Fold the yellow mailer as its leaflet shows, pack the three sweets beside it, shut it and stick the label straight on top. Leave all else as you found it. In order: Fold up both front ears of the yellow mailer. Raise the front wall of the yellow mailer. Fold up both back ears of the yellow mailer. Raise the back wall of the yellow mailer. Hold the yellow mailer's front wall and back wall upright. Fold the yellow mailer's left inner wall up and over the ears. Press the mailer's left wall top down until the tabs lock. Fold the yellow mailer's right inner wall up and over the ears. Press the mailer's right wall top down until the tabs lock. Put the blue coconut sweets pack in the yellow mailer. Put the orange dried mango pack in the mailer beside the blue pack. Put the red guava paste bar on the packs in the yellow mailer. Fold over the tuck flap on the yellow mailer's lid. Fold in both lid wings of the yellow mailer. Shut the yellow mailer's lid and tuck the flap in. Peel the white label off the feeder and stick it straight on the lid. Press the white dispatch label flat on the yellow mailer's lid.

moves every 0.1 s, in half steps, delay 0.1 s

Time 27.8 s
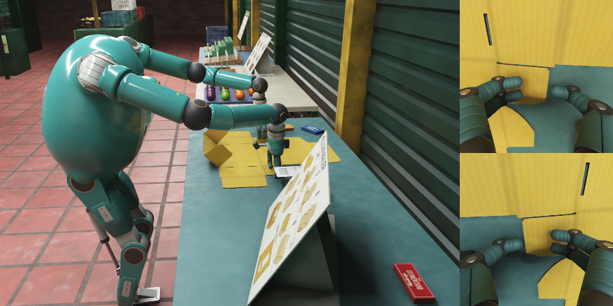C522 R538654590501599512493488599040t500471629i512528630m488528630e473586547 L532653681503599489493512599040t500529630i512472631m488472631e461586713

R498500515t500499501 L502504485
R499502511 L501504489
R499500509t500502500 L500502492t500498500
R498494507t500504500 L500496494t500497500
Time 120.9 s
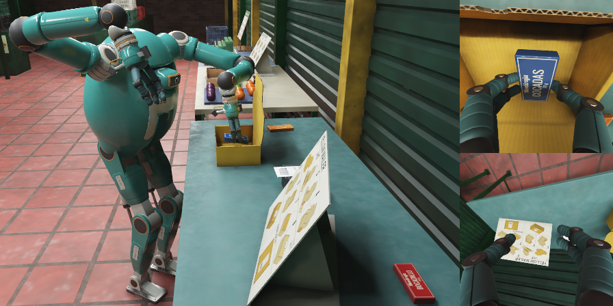C522 R447566522541588478514517597067t500457646i512541647m488541647e352526557 L505642647517598501495500600047t500531645i512467646m488467646e514582719

L498538501
L500526500t500490498i500507500m500509499
L500514500t500497500i500502500m500503500
Lt500501500i500499500m500499500
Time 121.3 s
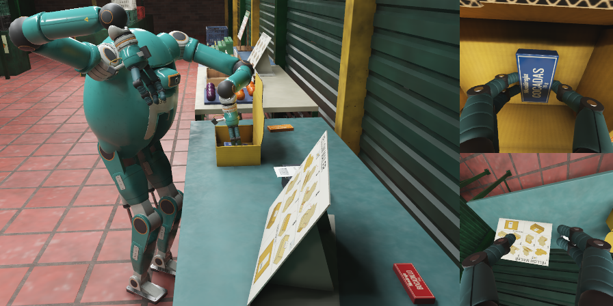C522 R447566522541588478514517597067t500457646i512541647m488541647e352526557 L505648647517599501495500600048t500531645i512467647m488467646e513585719

Lt500502500i500498499m500498500
Lt500503500i500497500m500497500
Lt500504500i500496500m500496500
Lt500507500i500495500m500495500
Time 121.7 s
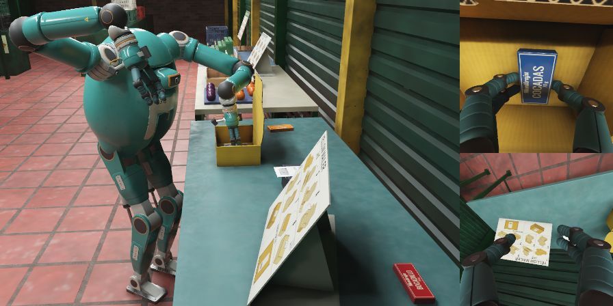C522 R447566522541588478514517597067t500457646i512541647m488541647e352526557 L505648647517599501495500600055t500535646i512464646m488464647e513586719

hold
Li500498500
hold
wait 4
L500458500
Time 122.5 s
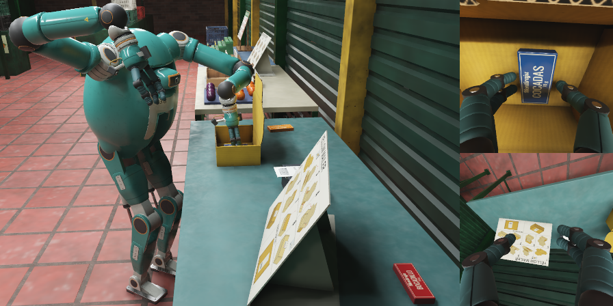C522 R447566522541588478514517597067t500457646i512541647m488541647e352526557 L505648647517599501495500600064t500541646i512460646m488460647e513586719

L501416502
L501404510
L501416525t500504500i500496500m500496500
L505432549499498503500t500507500i500493500m500493500e516458545
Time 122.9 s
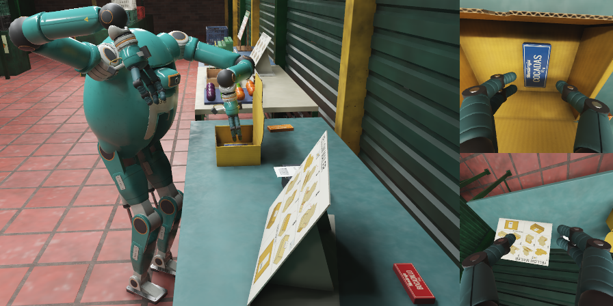C522 R447566522541588478514517597067t500457646i512541647m488541647e352526557 L505632649517598500495501600064t500541646i512460646m488460647e516577721

L505448572497498505500
L506466594498498507500i500496500m500496500
L507478611498498507500
L508484619496498508500
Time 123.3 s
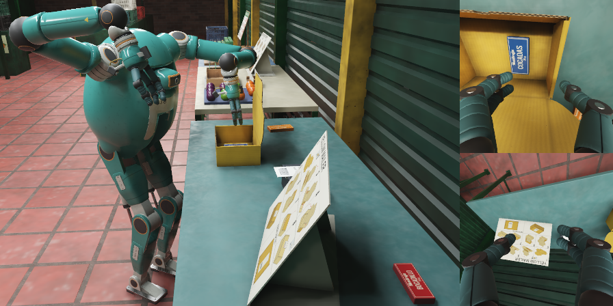C522 R447566522541588478514517597067t500457646i512541647m488541647e352526557 L506622666514599498493503600077t500547646i512454646m488454647e518571742

L510484618496498508500
L515486615496498508500
L520490605498498507500
L531496593498496507500
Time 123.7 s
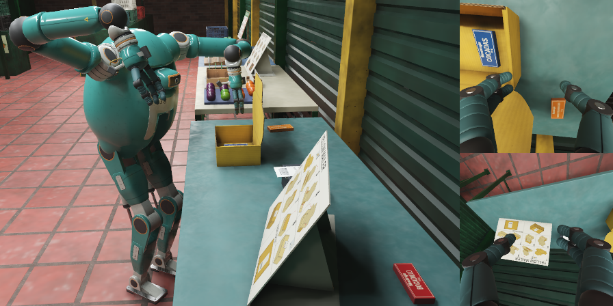C522 R447566522541588478514517597067t500457646i512541647m488541647e352526557 L509619690509599495492506599077t500548646i512454646m488454647e508562771

L546502580500496506500
L563510562502496506500
L577518547502494506500
L592526532503492503500
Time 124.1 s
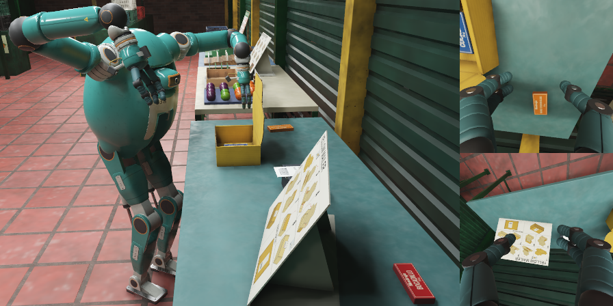C522 R447566522541588478514517597067t500457646i512541647m488541647e352526557 L520620706505600495489506599077t500548646i512454646m488454647e500556782

L605532522503492503500
L611536514505494503500e527530464
L612538511505492503500
L607538507505492503500
